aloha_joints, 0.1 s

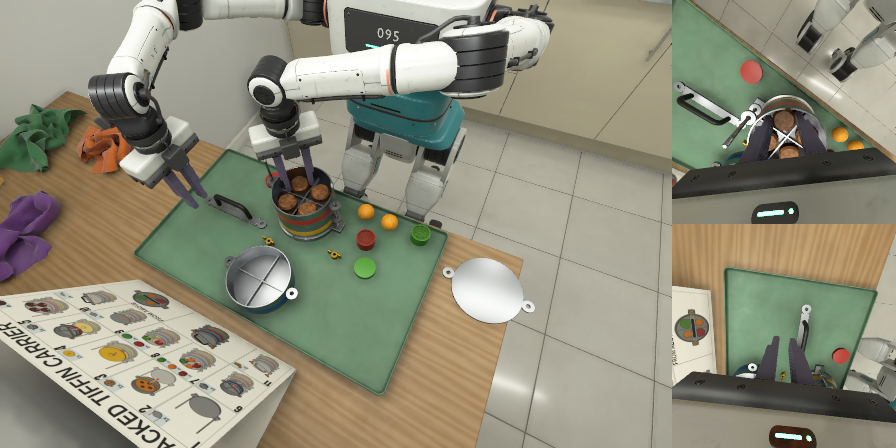R joints 110 31 -108 64 -71 91 -59, 579 -247 122, 0 0 -100, -100 0 0, 18. L joints 113 -5 -106 76 -62 80 -60, 427 -84 89, -1 0 -100, -71 70 1, 43. Torso joints 304. Base. Camera 782 253 679, -42 -30 -85, -47 88 -7
[1.977, -0.083, -1.855, 1.332, -1.090, 1.388, -1.042, 0.34, 1.925, 0.536, -1.889, 1.115, -1.242, 1.592, -1.032, 0.14, 0.304, 0.000, 0.000, 0.000]

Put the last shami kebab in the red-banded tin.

[1.977, -0.083, -1.854, 1.332, -1.090, 1.388, -1.042, 0.38, 1.925, 0.536, -1.889, 1.115, -1.242, 1.592, -1.032, 0.14, 0.304, 0.000, 0.000, 0.000]
